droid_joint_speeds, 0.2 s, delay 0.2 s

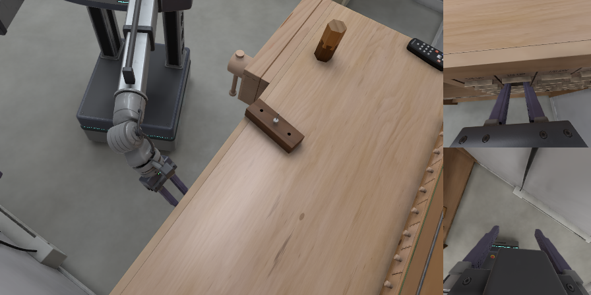R joints 0 151 191 0 -90 0, 793 -170 112, 0 0 -100, 0 -100 0, 80. L joints 7 140 168 -35 -69 -117, 824 396 169, 29 58 -76, 89 -45 0, 26. Torso joints 527. Camera 1091 452 986, -48 2 -88, -11 99 8

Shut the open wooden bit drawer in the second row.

[0.00, -0.001, -0.001, 0.00, 0.00, 0.00, 0.00, -0.23, -0.047, -0.049, -0.29, -0.06, 0.28, 0.12, 0.003]
